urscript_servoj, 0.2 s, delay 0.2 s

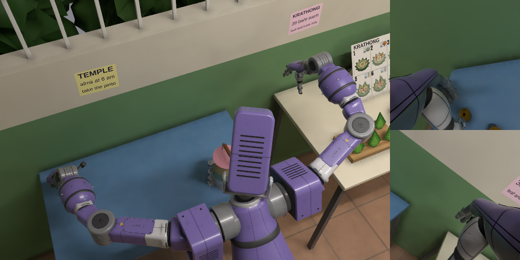R joints 13 114 34 80 108 -67 4, 544 -466 295, 0 0 -100, 100 0 0, 96, tips 15 -12 123, 21 106 124, 4 106 125, -13 107 122. L joints 120 66 -92 58 71 -53 36, 609 589 51, 0 0 -100, -80 -60 0, 37, tips 15 -21 124, 23 -73 125, 6 -73 125, -10 -40 66. Torso joints 303. Base. Camera -403 379 1502, 57 -23 -79, -40 -92 -2
servoj([0.2261, 1.9854, 0.5961, 1.3941, 1.8846, -1.1677, 0.0674]) # right
rq_move(0) # right
set_thumb([0.015, -0.012, 0.123]) # right
set_index([0.021, 0.106, 0.124]) # right
set_middle([0.004, 0.106, 0.125]) # right
set_ring([-0.013, 0.107, 0.122]) # right
servoj([2.0936, 1.1584, -1.6048, 1.0099, 1.2307, -0.9175, 0.6342]) # left
rq_move(158) # left
set_thumb([0.015, -0.021, 0.124]) # left
set_index([0.023, -0.073, 0.125]) # left
set_middle([0.006, -0.073, 0.125]) # left
set_ring([-0.010, -0.040, 0.066]) # left
set_torso([0.303])
set_base([0.000, 0.000, 0.0000])

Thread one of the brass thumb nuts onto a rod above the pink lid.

servoj([2.0192, 1.1388, -1.6039, 0.9815, 1.2290, -0.8453, 0.6554]) # left
set_ring([-0.010, -0.041, 0.065]) # left
set_base([0.000, 0.000, -0.0003])
